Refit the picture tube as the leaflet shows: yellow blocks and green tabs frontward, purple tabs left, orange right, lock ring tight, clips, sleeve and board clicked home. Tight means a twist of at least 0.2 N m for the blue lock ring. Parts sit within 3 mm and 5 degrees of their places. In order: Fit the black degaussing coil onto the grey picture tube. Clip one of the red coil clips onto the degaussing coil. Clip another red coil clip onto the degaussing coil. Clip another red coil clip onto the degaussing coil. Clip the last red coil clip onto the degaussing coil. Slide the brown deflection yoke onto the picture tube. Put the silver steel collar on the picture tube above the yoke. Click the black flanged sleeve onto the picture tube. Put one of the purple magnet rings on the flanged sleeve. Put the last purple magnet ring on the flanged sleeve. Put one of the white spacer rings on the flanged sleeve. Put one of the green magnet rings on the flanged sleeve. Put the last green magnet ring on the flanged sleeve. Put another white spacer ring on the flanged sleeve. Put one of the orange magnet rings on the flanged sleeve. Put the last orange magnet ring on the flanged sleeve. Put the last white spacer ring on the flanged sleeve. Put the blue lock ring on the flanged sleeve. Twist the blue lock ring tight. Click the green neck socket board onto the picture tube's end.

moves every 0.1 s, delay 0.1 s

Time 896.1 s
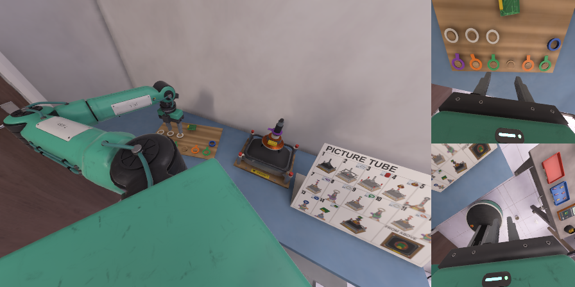C547 R625579216500600500566500425018e620532123 L443629387501600500591499459054e380564318 E559547

L448524508501514501500e492502478
L449523508501513500500e494502482
L449523508501512500500e495503484
L451523508501512500500e497504489
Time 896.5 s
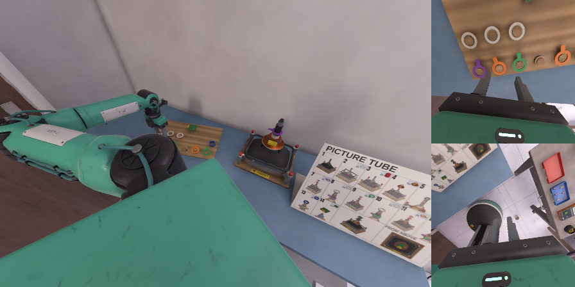C547 R625579216500600500566500425018e620532124 L424638390500600500583500444054e378565312 E559547

L458523507500511500500e499506494
L467522505500509500500
L481519503
L492515501
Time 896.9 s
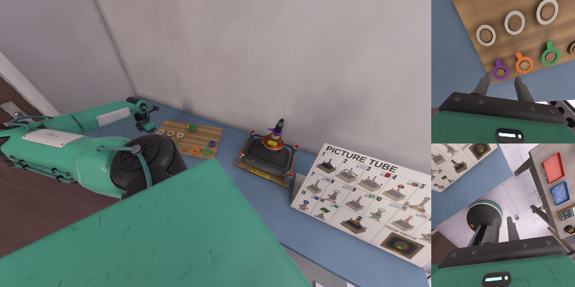C547 R625579216500600500566500425018e620532123 L408648392501600499574499433054e378567309 E559547

L498508499
hold
L500499499
L500499499500501500500
